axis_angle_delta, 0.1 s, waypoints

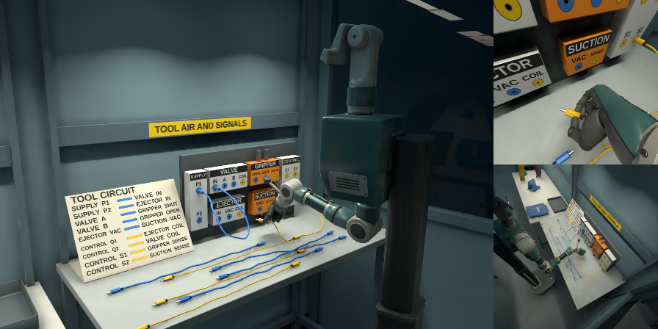R 549 -286 68, 39 40 -83, 46 -86 -20, 1, tips 18 34 105, 18 57 107, 7 44 64, -9 41 57, -21 41 52. Base. Camera -340 1050 661, 58 -79 -21, -81 -59 1

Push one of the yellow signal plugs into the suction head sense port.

position: -0.5 -5.4 0.4; rotation: 0.20 0.09 -0.98 22.3; gripper: 0.0; thumb: 0.2 1.9 -1.1; index: 0.4 -1.9 -1.2; middle: 0.0 0.1 -0.1; ring: -0.1 0.1 -0.1; little: 0.1 -0.1 0.1
base: 0.0 0.0 0.0
